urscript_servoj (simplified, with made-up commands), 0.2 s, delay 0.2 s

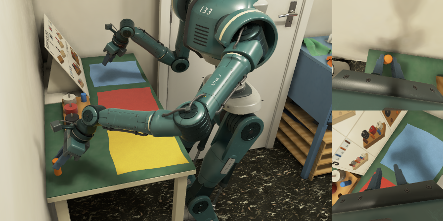R joints -1 13 8 131 -7 -106 -144, 384 -371 913, 38 -37 -85, -70 -71 0, 34. L joints 61 36 -80 79 -141 50 52, 636 196 855, 61 -6 -79, -8 -100 2, 21. Torso joints 438. Base. Camera 572 1035 1583, -27 -79 -55, -95 30 4
right: servoj([-0.0198, 0.2235, 0.1419, 2.2798, -0.1263, -1.8467, -2.5122])
right: rq_move(177)
left: servoj([1.0613, 0.6243, -1.3937, 1.3712, -2.4571, 0.8766, 0.9058])
left: rq_move(207)
set_torso([0.438])
set_base([0.000, 0.000, 0.0000])

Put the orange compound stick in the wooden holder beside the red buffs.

right: servoj([-0.0208, 0.2232, 0.1419, 2.2788, -0.1263, -1.8449, -2.5119])
left: servoj([1.1135, 0.6726, -1.3783, 1.5729, -2.4349, 1.0192, 0.9427])
left: rq_move(218)
set_base([0.000, 0.000, -0.0003])
